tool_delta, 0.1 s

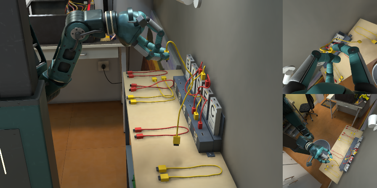R 66 352 894, 82 57 7, -57 82 -6, 21, tips 0 22 124, 15 8 150, -16 9 151. Base. Camera 688, 0 48 88, 100 0 0

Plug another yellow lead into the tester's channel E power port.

R504500500500500500485t500500499i479488486m522487487
